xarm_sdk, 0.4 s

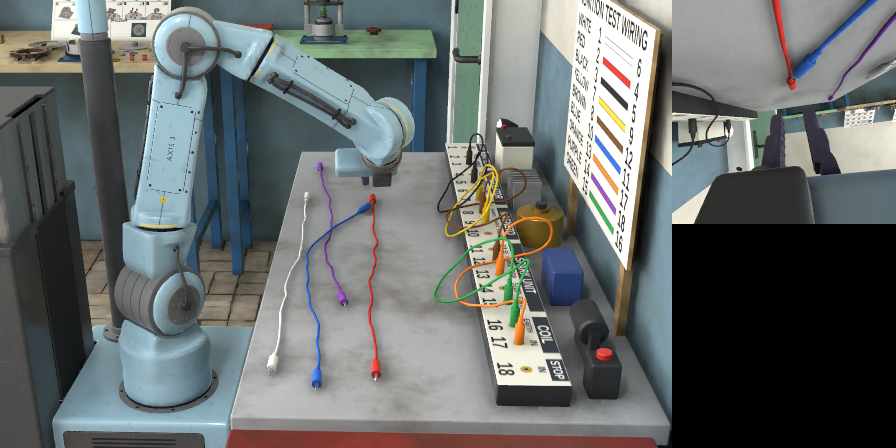R 417 211 64, -1 73 -69, -100 -4 -3, 20. Base. Camera 412 -1302 597, -5 92 -38, 100 4 -1
arm.set_servo_cartesian([416.9, 211.4, 63.9, -177.9, 46.6, -86.3])
arm.set_gripper_position(237)
base.move(0.0, 0.0, 0.0)

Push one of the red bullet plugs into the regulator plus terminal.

arm.set_servo_cartesian([417.2, 211.1, 51.4, -179.6, 47.4, -88.2])
base.move(0.0, 0.1, 0.0)
